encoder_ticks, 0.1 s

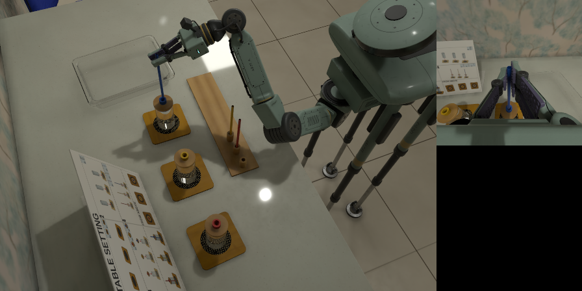R joints -24 115 45 80 129 93 -43, 837 -139 1374, 94 -6 -34, -6 -100 0, 6. Torso joints 598. Base. Camera 991 685 2236, -21 -48 -85, -93 37 2
1773,3359,2555,2959,3514,3109,1559,6,598,0,0,2048

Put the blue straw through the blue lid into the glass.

1765,3340,2560,2986,3516,3109,1543,0,598,0,0,2048
